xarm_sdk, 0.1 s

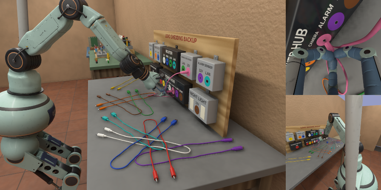R 649 -196 70, 74 8 -67, -67 -7 -74, 2, tips 0 -6 130, 10 4 132, -9 4 133. Base. Camera 302 -1107 424, 22 91 -35, 97 -25 -4
arm.set_servo_cartesian([649.1, -195.6, 69.9, -132.0, 0.3, -84.0])
arm.set_gripper_position(9)
arm.move_thumb(0.0, -6.1, 129.8)
arm.move_index(9.8, 4.0, 132.4)
arm.move_middle(-8.9, 3.7, 133.0)
base.move(0.0, 0.0, 0.0)

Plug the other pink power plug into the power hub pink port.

arm.set_servo_cartesian([655.6, -195.3, 70.2, -131.9, 0.2, -84.0])
arm.set_gripper_position(0)
arm.move_thumb(0.0, -2.8, 128.0)
arm.move_index(-0.7, -0.5, 124.5)
arm.move_middle(1.8, -0.8, 125.1)
